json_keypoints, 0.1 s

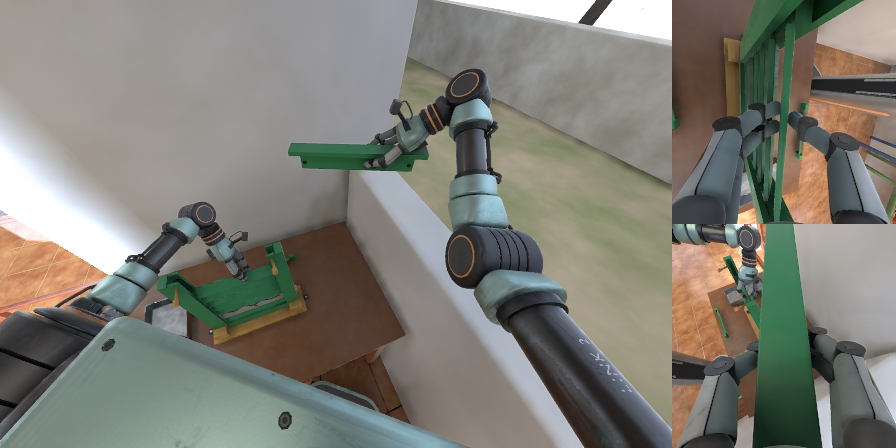R 620 88 648, -15 73 -66, 98 21 1, 14, tips 0 -15 145, 12 16 146, -12 16 145. L 366 410 315, -20 -43 -88, -70 -57 43, 5, tips 0 12 145, 12 -10 147, -12 -11 146. Base. Head 17 50. Camera 129 25 979, 61 19 -77, 29 -96 0
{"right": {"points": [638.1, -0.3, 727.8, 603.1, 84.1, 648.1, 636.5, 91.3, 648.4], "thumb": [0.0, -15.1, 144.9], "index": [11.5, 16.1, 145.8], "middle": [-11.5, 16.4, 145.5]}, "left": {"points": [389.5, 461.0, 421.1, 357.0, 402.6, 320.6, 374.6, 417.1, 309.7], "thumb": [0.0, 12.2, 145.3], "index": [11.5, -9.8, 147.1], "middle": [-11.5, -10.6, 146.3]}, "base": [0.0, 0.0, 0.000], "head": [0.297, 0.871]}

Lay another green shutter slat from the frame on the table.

{"right": {"points": [638.0, -0.5, 728.2, 609.9, 85.4, 648.7, 629.4, 89.7, 648.9], "thumb": [0.0, 3.4, 136.6], "index": [11.5, -2.4, 137.2], "middle": [-11.5, 1.5, 139.9]}, "left": {"points": [389.1, 460.7, 421.0, 358.4, 403.7, 319.4, 372.3, 415.2, 310.8], "thumb": [0.0, -9.2, 134.1], "index": [11.5, 5.4, 138.7], "middle": [-11.5, 8.4, 138.3]}, "base": [-0.1, 0.1, 0.000]}
